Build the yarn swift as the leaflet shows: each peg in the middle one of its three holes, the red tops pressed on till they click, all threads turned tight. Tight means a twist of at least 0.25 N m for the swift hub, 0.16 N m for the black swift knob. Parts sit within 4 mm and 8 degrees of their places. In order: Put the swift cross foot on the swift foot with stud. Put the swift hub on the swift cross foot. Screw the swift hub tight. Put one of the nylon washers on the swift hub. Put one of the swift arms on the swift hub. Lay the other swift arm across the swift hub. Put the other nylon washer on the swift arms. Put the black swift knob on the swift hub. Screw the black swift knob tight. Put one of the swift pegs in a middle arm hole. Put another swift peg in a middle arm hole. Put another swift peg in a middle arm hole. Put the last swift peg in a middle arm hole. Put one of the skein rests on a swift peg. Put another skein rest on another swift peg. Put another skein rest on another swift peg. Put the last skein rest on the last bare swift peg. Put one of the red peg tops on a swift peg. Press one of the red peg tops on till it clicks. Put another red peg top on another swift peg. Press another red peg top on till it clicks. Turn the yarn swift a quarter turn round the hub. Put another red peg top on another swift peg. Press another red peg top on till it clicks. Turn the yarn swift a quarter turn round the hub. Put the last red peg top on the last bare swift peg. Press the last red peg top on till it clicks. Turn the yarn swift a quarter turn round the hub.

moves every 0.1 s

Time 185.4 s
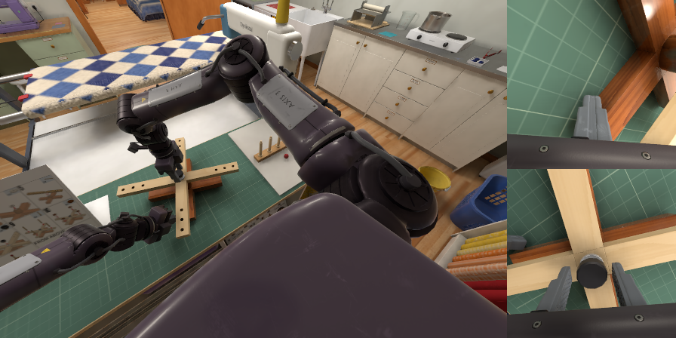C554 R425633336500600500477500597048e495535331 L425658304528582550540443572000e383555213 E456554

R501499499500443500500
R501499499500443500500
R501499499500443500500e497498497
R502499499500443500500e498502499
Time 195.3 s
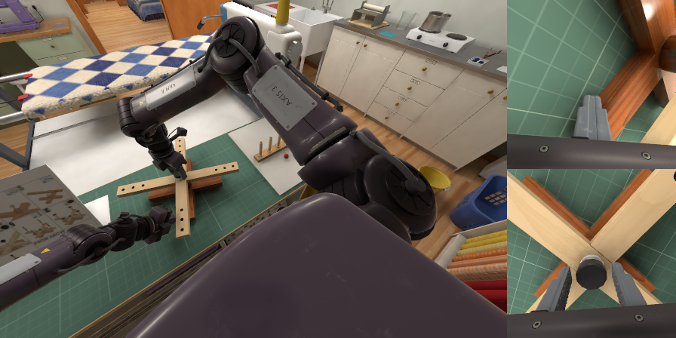C554 R425633336500600500588500453048e493529328 L425658304528582550540443572000e383555213 E456554

R502499499500500500460
R501499499500501500460
hold
R501500499500500500463
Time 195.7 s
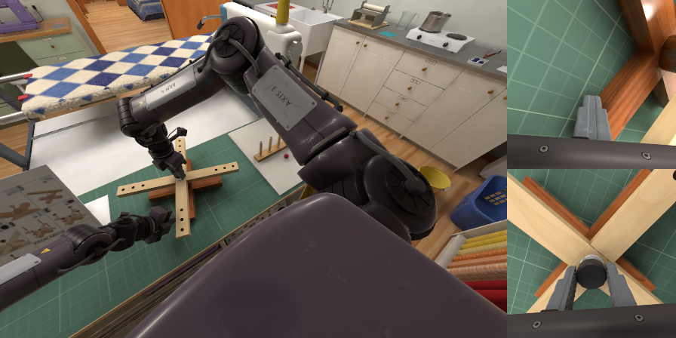C554 R425633336500600500588500453034e493529328 L425658304528582550540443572000e383555213 E456554

hold
R502500499500509500500
R501501499500531500500
R501502499500549500500
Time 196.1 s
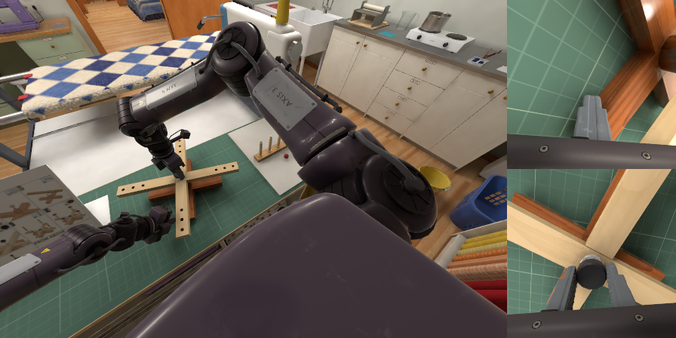C554 R425633336500600500569500428034e493530329 L425658304528582550540443572000e383555213 E456554

R501502499500556500500
R501502499500558500500
R501502499500558501500
R501502499500558501500
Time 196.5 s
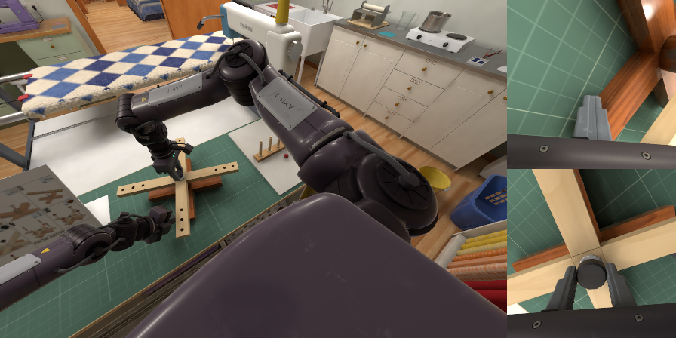C554 R425633336500600500490500401034e495537332 L424658304527582550540443572000e383555213 E456554

R501502499500558500500e499512501
R501502499500557500500e499506500
R501502499500557500500e498503499
R501502499500558500500e498502499
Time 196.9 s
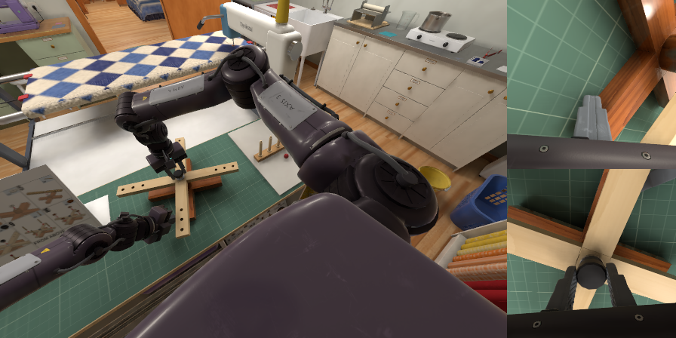C554 R425633336500600500418500443034e495540332 L424658304528582550540443572000e383555213 E456554

R501502499500558500500e498502499
R501502499500558500500e498503499
R501502499501558500500e498502499
R501502499500557500500e498502499
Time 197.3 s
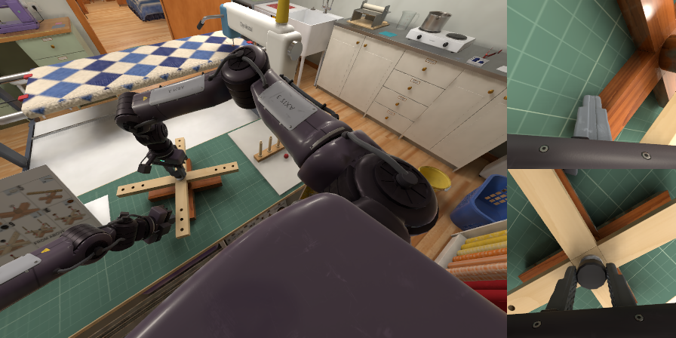C554 R425633336500600500404500527034e495540332 L424658304527582550540443572000e383555213 E456554

R501502499500557500500e498503499
R501502499500558500500e496505498
R501502499500558500500e496504498
R501502499500558500500e498502499
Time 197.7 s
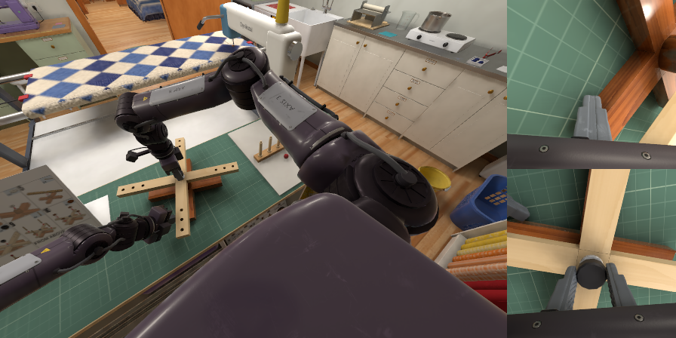C554 R425633336500600500458500591034e495540333 L424658304527582550540443572000e383555213 E456554

R501502499500558500500e498502499
R501502499500558500500e498502499
R501502499500558500500e498502499
R501501499500557500500e498502499
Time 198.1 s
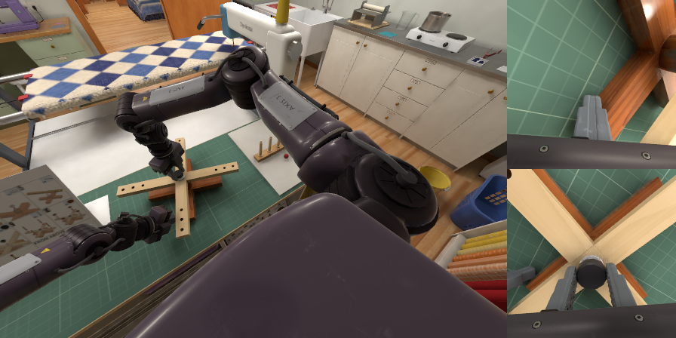C554 R425633336500600500543500590034e495540333 L424658304527582550540443572000e383555213 E456554

R501501499500557500500
R501500499500549500500e499507500
R501500499500527500500
hold
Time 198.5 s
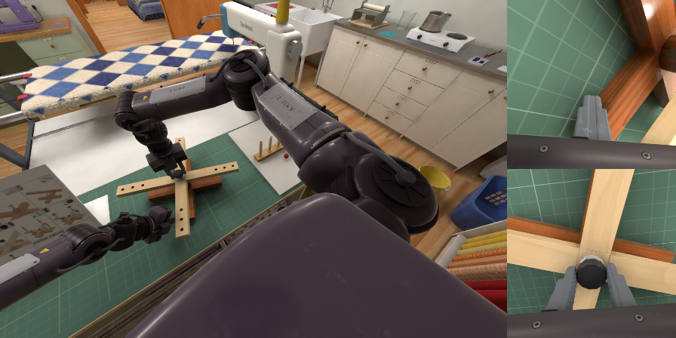C554 R425633336500600500584500554034e496541333 L425658304528582550540443572000e383554213 E456554

hold
hold
R501500499500500500514
hold
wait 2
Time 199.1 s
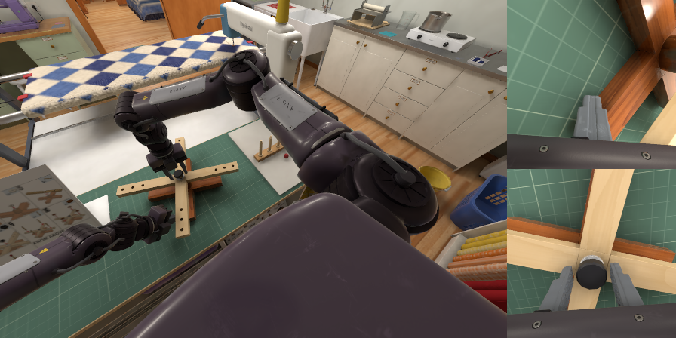C554 R425633336500600500584500554048e496541333 L425658304528582550540443572000e383554213 E456554

R502499500
hold
R502499499500491500500
R501499499500469500500
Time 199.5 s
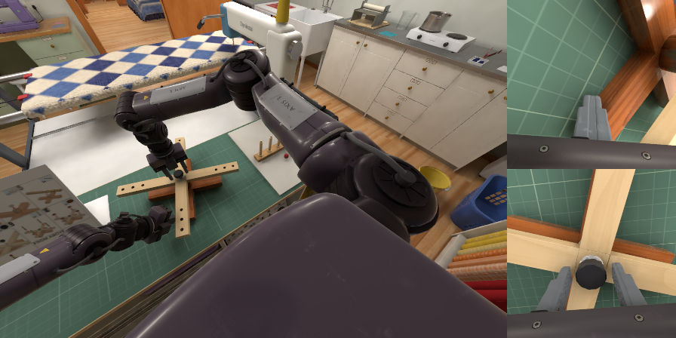C554 R425633336500600500581500559048e496541333 L425658304528582550540443572000e383554213 E456554

R500499499500451500500
R500498499500444500500
R501499499500443500500e494485494
R502499499500443500500
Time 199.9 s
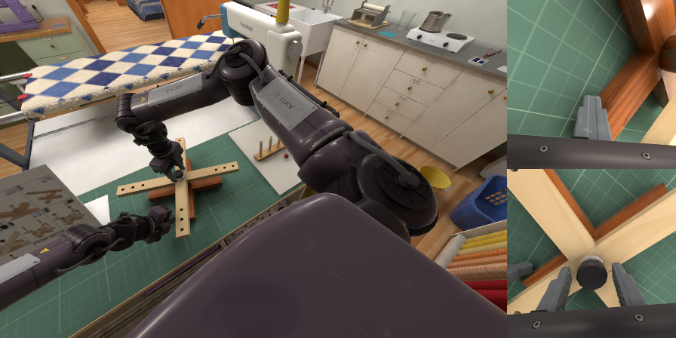C554 R425633336500600500514500599048e494536331 L425658304528582550540443572000e383554213 E456554

R502499499500442500500
R501500500500443500500
R501499500500443500500
R501499499500443500500e497497497
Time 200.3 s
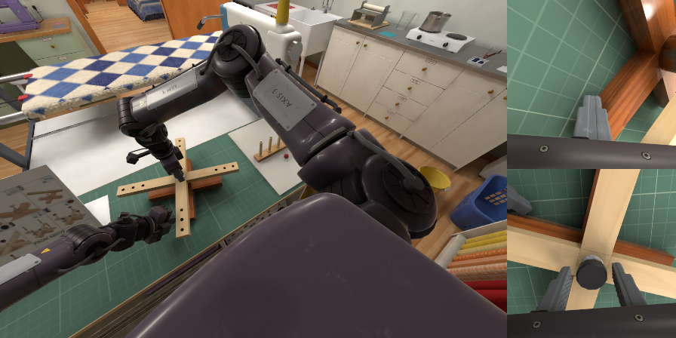C554 R425633336501600500433500574048e493531329 L425658304528582550540443572000e383555213 E456554

R501499499500443500500e499501499
R502500499500443500500e498502499
R501499500500443500500e498503499
R501499500500443500500e498505500
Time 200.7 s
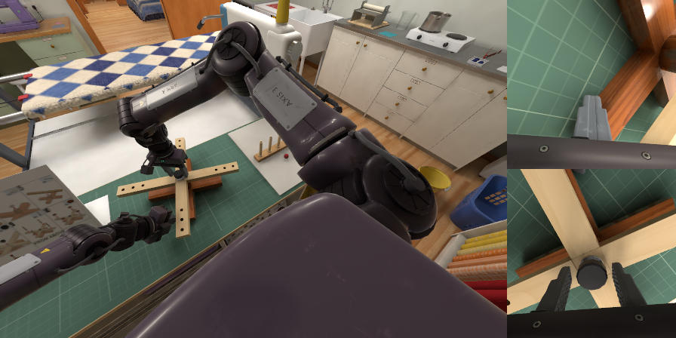C554 R425633336500600500400500497048e493531329 L425658304528582550540443572000e383554213 E456554

R501499499500442500500
R502499499500443500500e497500498
R501499499500443500500e497504499
R502500500499443500500e498505500
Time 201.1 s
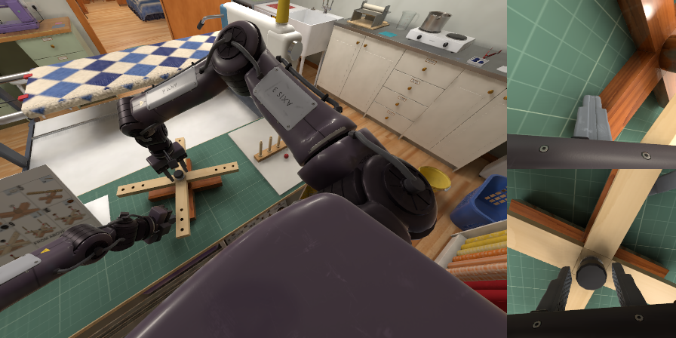C554 R425633336500600500438501421048e493530329 L425658304528582550540443572000e383555213 E456554

R501499499499443500500e498502499
R501499499500443500500e497501498
R501499499500442500500e497502498
R501499499500443500500e497504499
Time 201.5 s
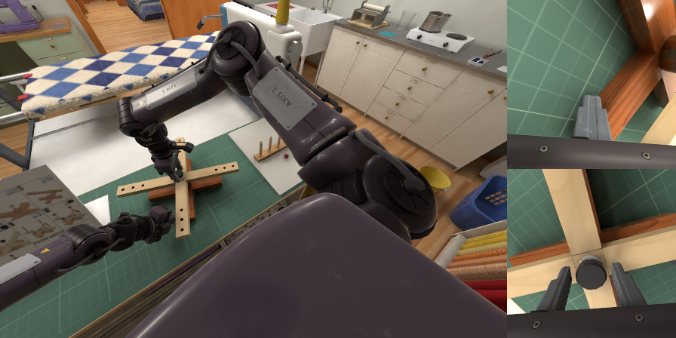C554 R425633336500600500521500402048e493530329 L425658304528582550540443572000e383554213 E456554

R501499500500443500500e497503499
R501500500500442500500e497500498
R502500499500452500500e497504499
R501499499500474500500
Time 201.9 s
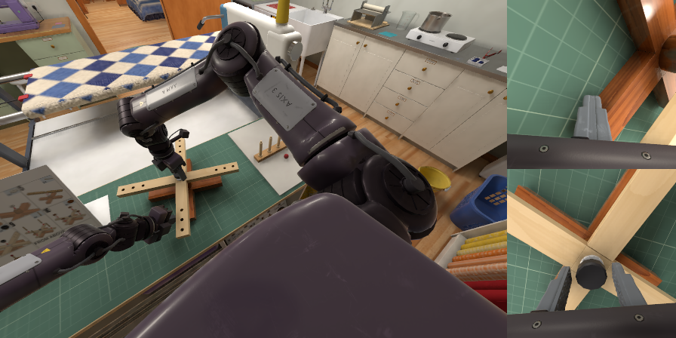C554 R425633336500600500585500448048e493531329 L425658304528582550540443572000e383555213 E456554

hold
hold
R502499499500500500460
R502499499500500500460
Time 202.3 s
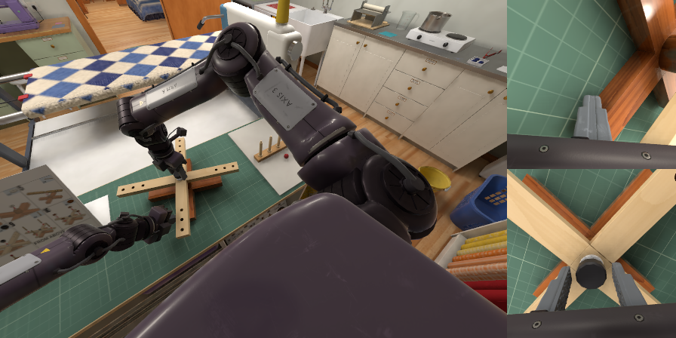C554 R425633336500600500589500454048e493531329 L425658304528582550540443572000e383555213 E456554

R501500500500501500460
R501500500
R502500499500500500490
R502500499500500500490
R501500499500501500490
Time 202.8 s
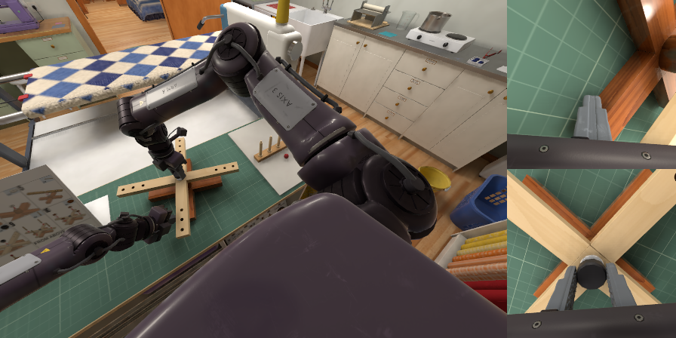C554 R425633336500600500589500454034e493531329 L425658304528582550540443572000e383555213 E456554

R501500499500518500500
R501501499500540500500
R501502499500551501500
R501502499500553501500
